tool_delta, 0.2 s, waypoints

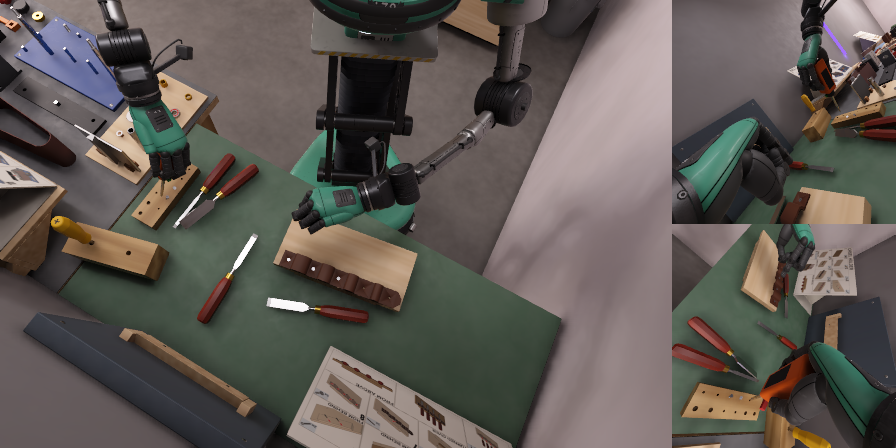R -310 716 382, -36 92 -13, 67 16 -73, 35, tips 16 21 124, 21 72 125, 4 71 125, -13 67 122, -28 67 109. L -46 764 280, -62 77 -17, 74 64 20, 0, tips 21 -44 81, 18 -48 124, 6 -44 74, -10 -40 66, -22 -39 60. Base. Camera 1732, 3 94 33, 100 -4 0

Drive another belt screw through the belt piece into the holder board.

R523496510501496497485t501537486i499474492m500485495r501494498l500500500 L501497502501499500500t500500500i499500500m500500500r500500500l500500500 B500500500
